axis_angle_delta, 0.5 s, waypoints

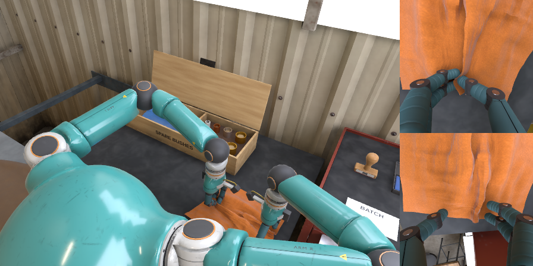R 359 -302 28, 0 1 -100, 100 -4 0, 64, tips 0 -41 145, 12 42 146, -12 39 146. L 371 -112 16, 0 -1 -100, -100 2 0, 0, tips 0 -6 141, 12 -19 145, -12 -21 145. Base. Camera -169 -388 789, 67 41 -62, 54 -84 2

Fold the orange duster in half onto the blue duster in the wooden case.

right position: -0.1 0.1 0.4; rotation: -0.09 0.11 -0.99 0.2; gripper: 5.8; thumb: 0.0 0.3 0.0; index: 0.0 -0.5 0.1; middle: 0.0 -0.2 0.0
left position: -0.1 0.0 -0.4; rotation: 0.39 0.92 -0.02 0.5; thumb: 0.0 -0.4 -0.2; index: 0.0 0.6 -0.1; middle: 0.0 0.4 -0.1
base: 0.0 0.0 0.0
